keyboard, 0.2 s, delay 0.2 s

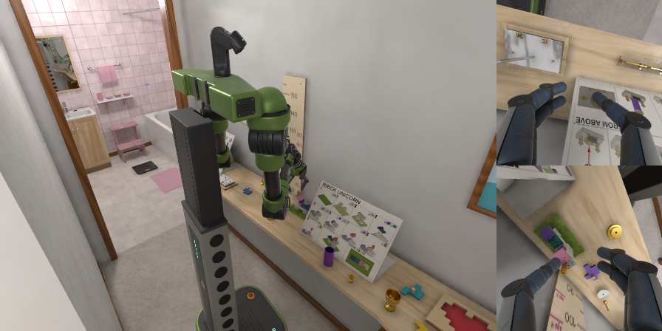R 219 850 1294, -9 100 0, -98 -9 -16, 53, tips 0 -36 146, 12 34 147, -12 34 147. L -273 870 1796, 0 100 0, -70 0 72, 37, tips 0 28 146, 12 -27 147, -12 -27 146. Base. Camera 1893, -2 47 88, 100 5 0

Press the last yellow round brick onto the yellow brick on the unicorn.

R> w1 z7
